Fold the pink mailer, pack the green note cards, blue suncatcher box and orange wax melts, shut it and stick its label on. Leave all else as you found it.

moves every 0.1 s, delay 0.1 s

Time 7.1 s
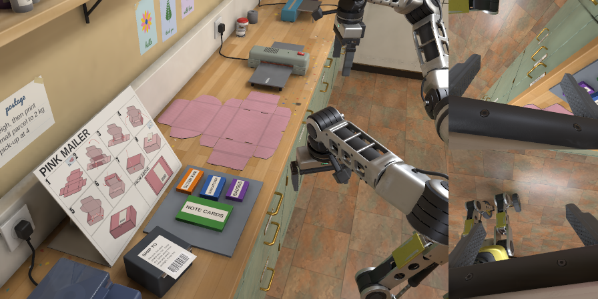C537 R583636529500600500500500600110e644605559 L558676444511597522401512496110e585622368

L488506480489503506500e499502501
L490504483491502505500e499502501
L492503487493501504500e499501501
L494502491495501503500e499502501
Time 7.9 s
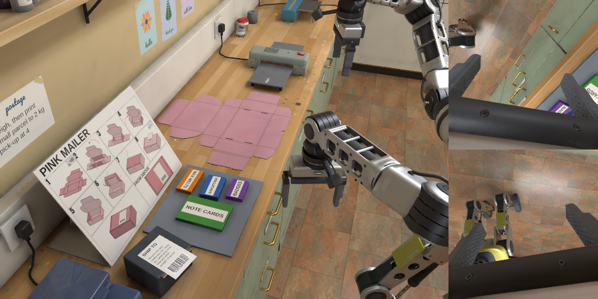C537 R583636529500600500500500600110e644605559 L550679433500600500400500500110e584623369

hold
hold
R500500502499501500500
R500500506498503501500
R499501510496506502500
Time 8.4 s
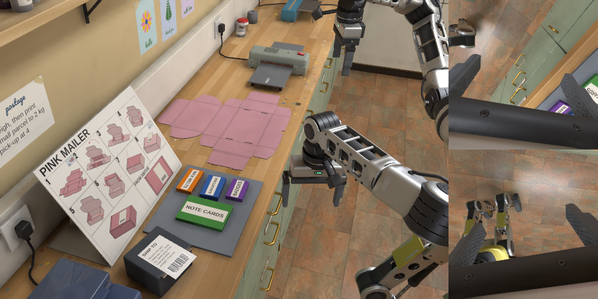C537 R583636529500600499501501600110e644605559 L551680433500600500400500500110e584623369

R499502514494508503500e509512509
R499503517492510504500e512515511
R499505520490511504500e513520513
R498507522489513504500e512525514
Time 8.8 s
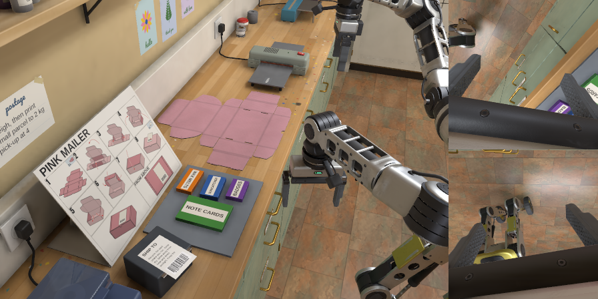C537 R583638537493599487516514598110e649613565 L551679433500600500400500500110e584623369

R496511523487514504500e510530515
R494514522485514504500e508534515
R492518520484514503500e505539514
R488522516483513502500e501541512
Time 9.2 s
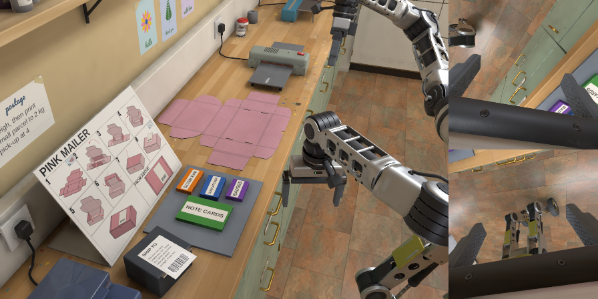C537 R580644546483593469534535587110e652627571 L551680433500600500400500500110e584623369

R484525510482512501500e495543510
R479527503481510500500e487546508
R474528494481508499500e480546504
R469528484482506497500e473543499 Le500499501
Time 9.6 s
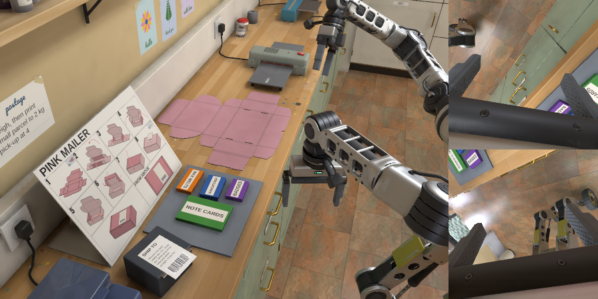C537 R571655548476581447546558567110e647647574 L551679433500600500400500500110e584623369

R466525474483503496500e466540495
R461520462485500496500e457535490
R459517453488498496500e453528485
R461515448492494497500e454518482
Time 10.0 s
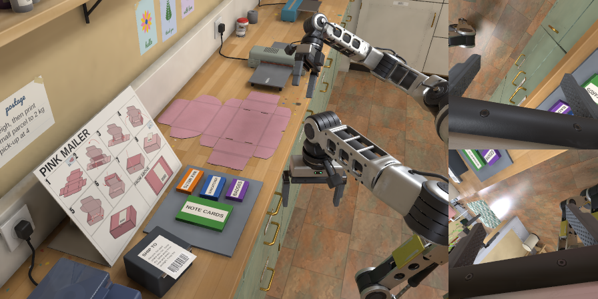C537 R555664533480569430551568553110e629662570 L550679433500600500400500500110e584622369

R464516447496490499500e454511479
R467517448500488501500e455504477
R470516448503487503500e459498476
R474514449505487504500e462491476
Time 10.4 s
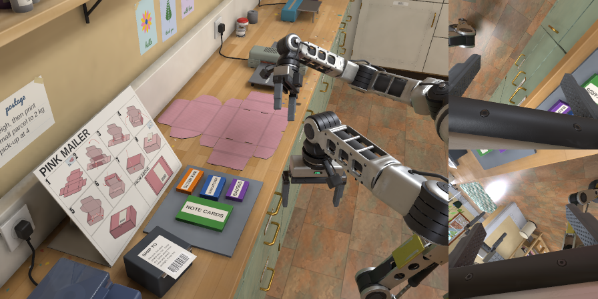C537 R542670513492567427543569558110e614664563 L551680433500600500400500500110e584622369

R479512451507487505500e465489475
R482510455509487505500e468486474
R484508459510488506500e471483474
R486506463511490506500e475480475
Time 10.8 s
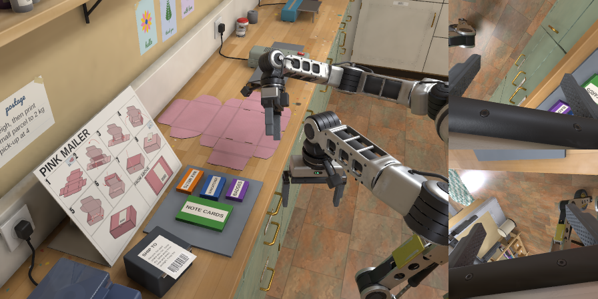C537 R533675492501575434526563573110e598660552 L551680433500600500400500500110e584622369

R488504468511491506500e481482477
R490503474510492506500e483481479
R492503479509492506500e486484481
R493501483509494505500e490485483
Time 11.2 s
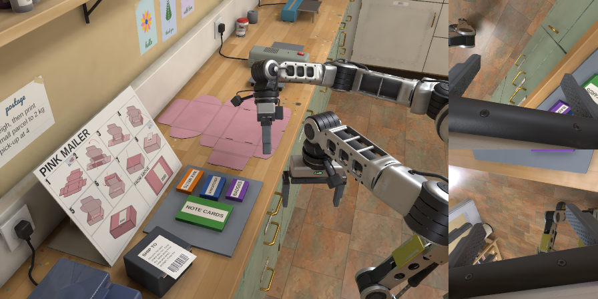C537 R528677479502585447510552585110e589651541 L551680433500600500400500500110e584622369

R494500487508495505500e492485486
R495500491506497504500e496489491
R496501494504498503500e498494494
hold
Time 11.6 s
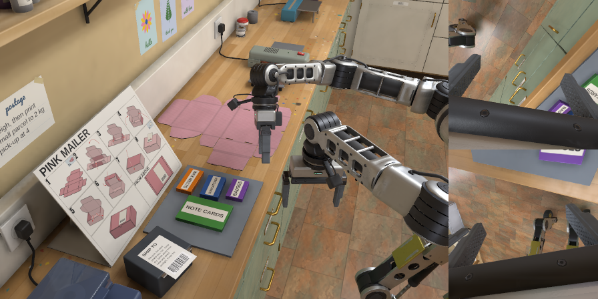C537 R526677474500590457502543590110e585646535 L551680433500600500400500500110e584622369

R499499499501499500500
hold
R500500499500500500500
hold
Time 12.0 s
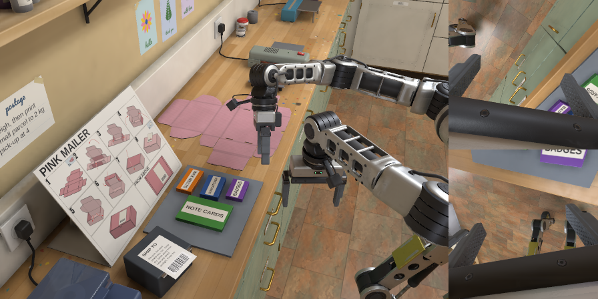C537 R526677473500591458500542591110e585645534 L551679433500600500400500500110e584623369

hold
B500500496
B500500490
B500500482
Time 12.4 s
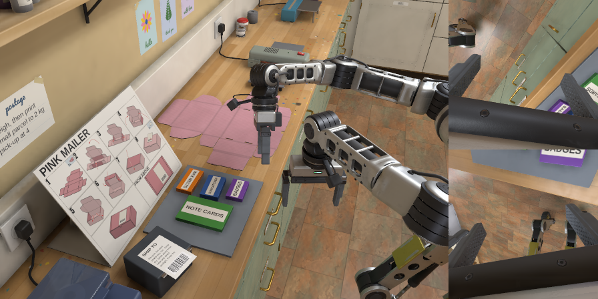C537 R526677474500591458501542591110e585645534 L550680434500600500400500501110e584623369

B500500474
R500500501 L500500501 B500500467
B500500460
R501500501 B500500454
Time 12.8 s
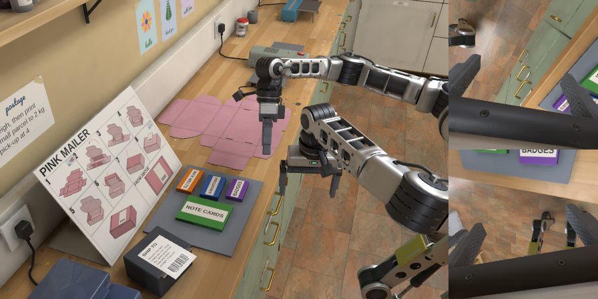C537 R529677485496591458508542590110e592645539 L550680443500600500400500509110e579623375

R501500501 B500500447
B500500441
R500500501 L500500501 B500500436
B500500432
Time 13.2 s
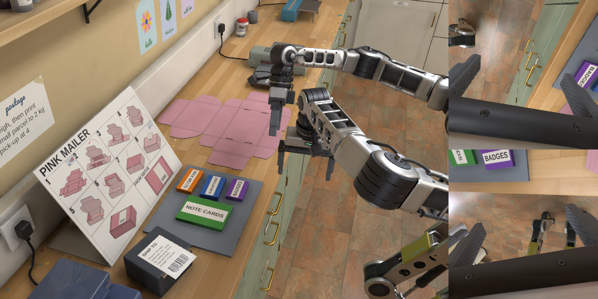C537 R539677510488591459525542587110e613645552 L552680465500600500404500528110e566623394

B500500428
B500500424
B500500420
B500500418
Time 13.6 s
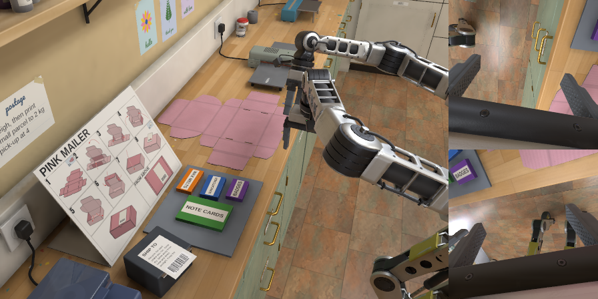C537 R554677533480591463542542580110e631645559 L558680486500600500411500546110e560623411

B500500416
B500500416
R501500500 B500500415
B500500416
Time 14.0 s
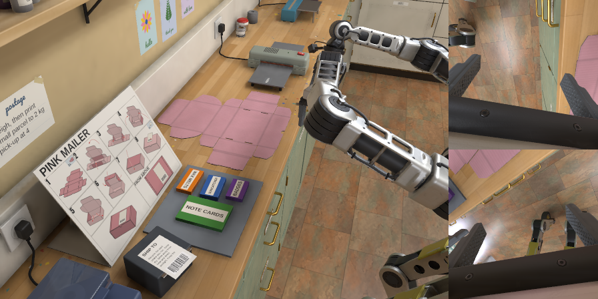C537 R584677560471591470563542565110e669645564 L574680514500600500428500569110e554623445

B500500417
B500500419
B500500421
B500500424
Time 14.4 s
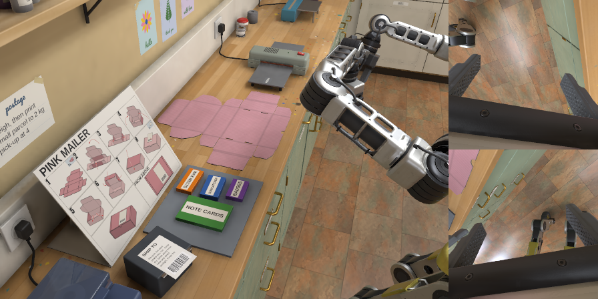C537 R611677575465591477575542550110e691645560 L591680532500600500444500583110e556623465

B500500428
B500500432
R499500500 B500500437
B500500443
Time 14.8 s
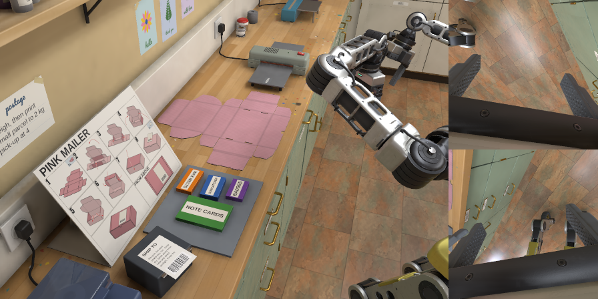C537 R640677583461591485584542533110e716645552 L611680545500600500463500593110e563623488

B500500449
B500500455
L499500500 B500500461
R499500500 B500500468
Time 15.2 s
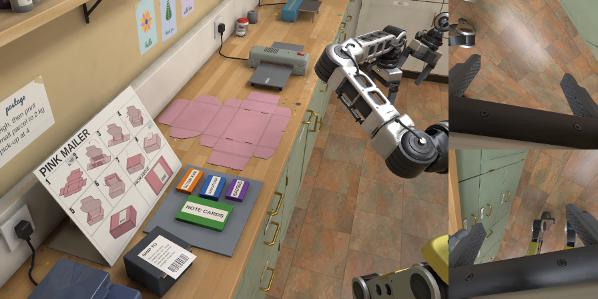C537 R660677585459591491588542520110e732645542 L627680552500600500478500597110e571623503

B500500475
B500500483
R499500500 L499500499 B500500491
B502500497
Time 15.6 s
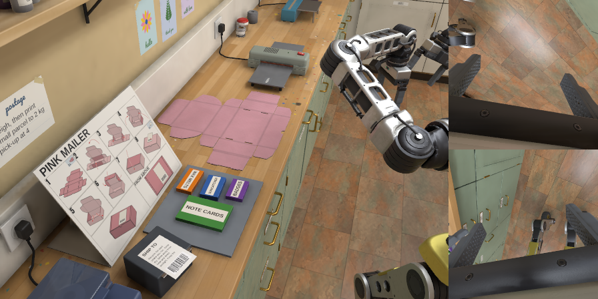C537 R670677585458591493589542514110e739645536 L634680554500600500484500599110e576623510

B509500500
L500500501 B521500500
B533500500
B543500499
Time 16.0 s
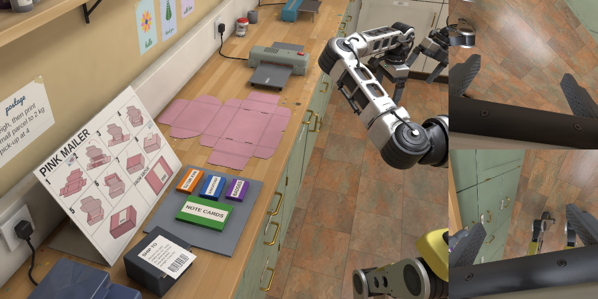C537 R668677592458591494590542514110e738645544 L633679561500600500484500599110e575623518

B551500499
B558500499
B563500499
B566500499
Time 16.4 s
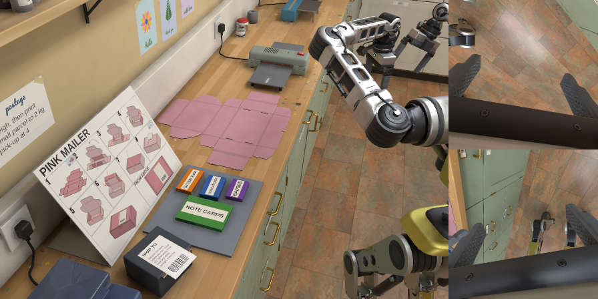C537 R665677616458591494590542514110e734645568 L629679586500600500485500599110e571623542

B566500500
B565500500
B561500499
B555500499
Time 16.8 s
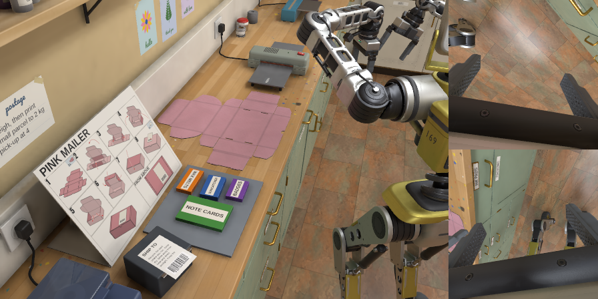C537 R661677644458591493590542514110e730645595 L625680614500600500485500599110e567623570

B547500499
B538500500
B528500500
B517500500
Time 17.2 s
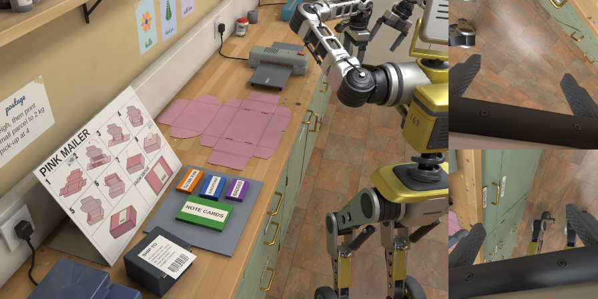C537 R659677660458591493590542514110e728645610 L623680630500600500485500599110e565623585

B506500501
B500500506
B499500515
B500500525
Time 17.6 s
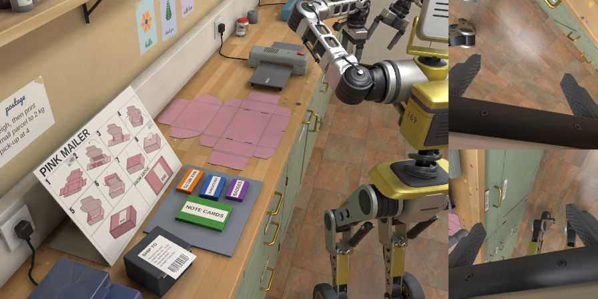C537 R657677663458591493589542515110e727645614 L621679631500600500484500599110e564623588

R499501501 B500500535
R499500500 L499500500 B500500544
B500500552
R499500500 L499500500 B501500558
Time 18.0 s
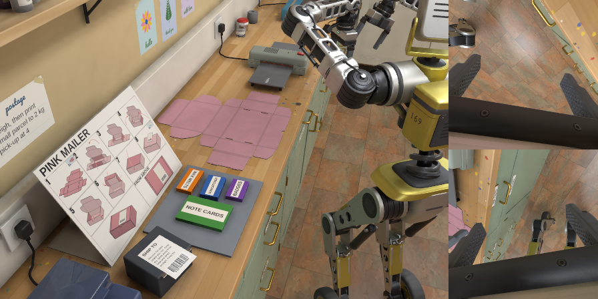C537 R638677662460591488587542527110e713645624 L607679626500600500471500596110e555623575

R499500500 B501500565
R499500500 B500500571
L499500499 B500500575
B500500578
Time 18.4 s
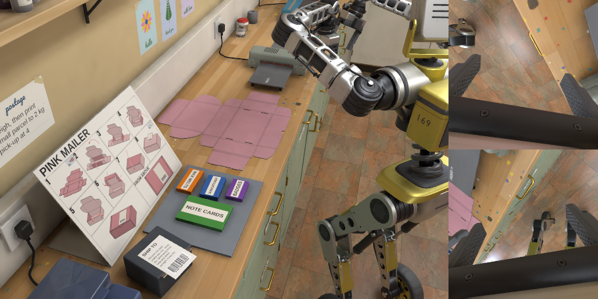C537 R608677656463591479579542544110e690645634 L586680615500600500452500587110e546623554

B500500581
B500500582
B500500582
B500500580
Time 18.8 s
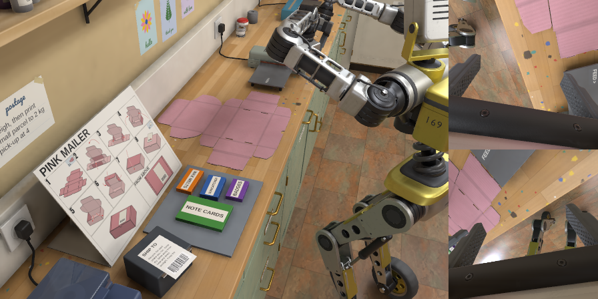C537 R581677644468591472568542560110e669645640 L567680599500600500434500575110e542623534

B500500577
B500500573
B500500569
B500500563
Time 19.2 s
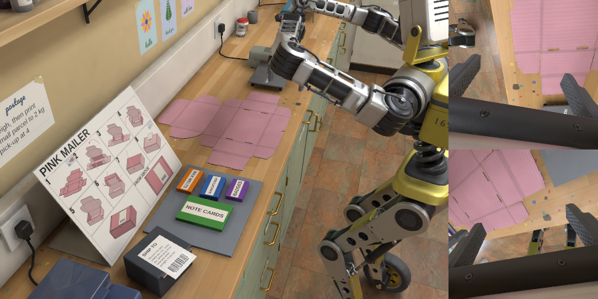C537 R552677623477591465551542575110e635645640 L551680575500600500417500556110e543623503

B500500556
B500500549
L501500501 B500500540
B500500531
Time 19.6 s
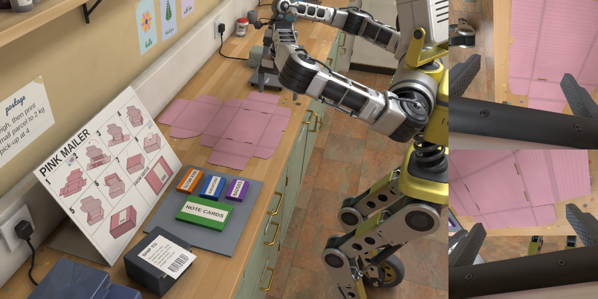C537 R540677608482591462540542581110e621645637 L544680561500600501410500544110e546623490

R501500501 B500500522
L500500501 B500500512
R501500501
hold
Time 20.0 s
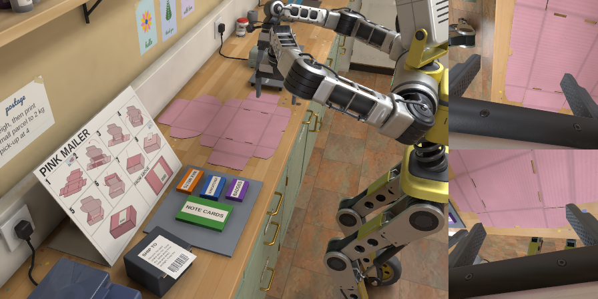C537 R535677602484591461535542584110e613645635 L543680555500600501408500539110e549623483

hold
L500500500
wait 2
R490515492497498502500 L499513499500499500500
R479530483494496503471 L498526497
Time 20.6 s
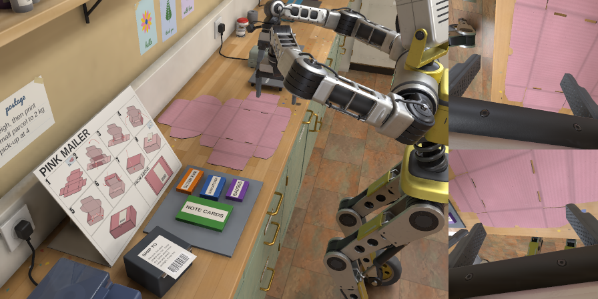C537 R535677602483591461536542583110e614645635 L543680556500600500408500539110e549623484

R474538479493495504500 L497533496500498500500
R475537480494496505460 L497532496500498500495
R476536481494496505472 L498531497
R476536481493496505460 L498531497500498500500
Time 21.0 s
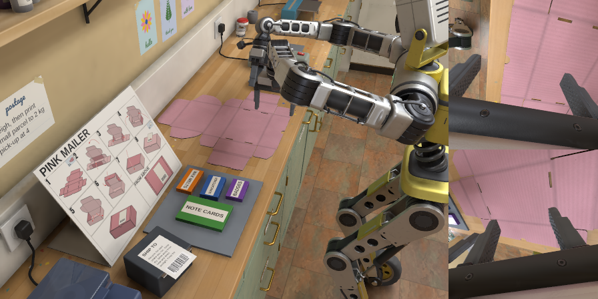C537 R525693594481585451527553581053e605656627 L542693554500600500407500537105e546630483

R477535482494496504471 L497531497
R481533484495497504482 L497531497500499500496
R487529487497498503500 L496531499500499500500
R493525491499499502495 L495530500
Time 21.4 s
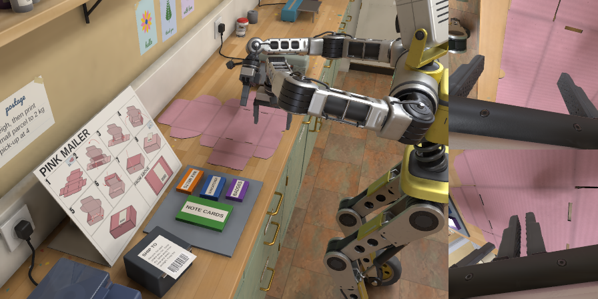C537 R516706587480580443520560577003e600662619 L541705553500600500406500535101e545635483

R496518493 L497522500
R498512495 L500514500e500503503
R499506496 L500508500
R499507498 L500506501
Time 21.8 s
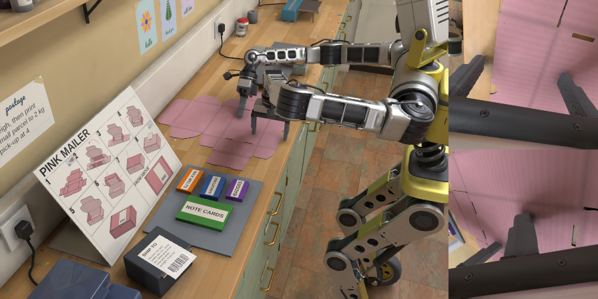C537 R514714584479579442518561577000e598666614 L539715553500600500406500535101e544640484

R500507498500500499500
L500505500
hold
hold
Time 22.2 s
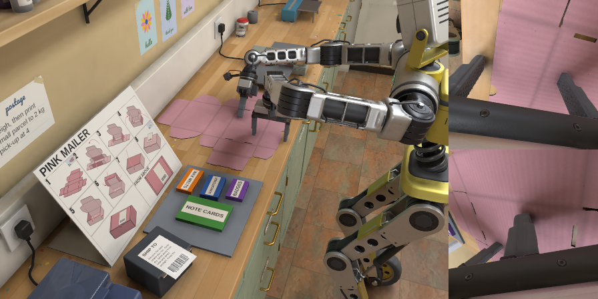C537 R514714584478579442518561577000e598666614 L539716553499600501406499534101e544639484

R503507497 L503504499
R508507495 L508503497
R516507492 L517503494
R524507490 L524503491
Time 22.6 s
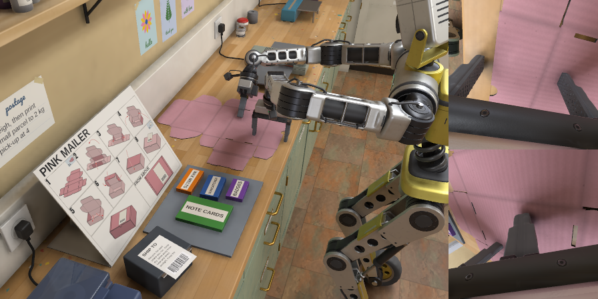C537 R515714583478579442518562577000e599667616 L540716553498600501406498534101e544639484

R529508489 L528503490
R531508488 L529503490
R531508488 L528502490
R528508489 L525503491
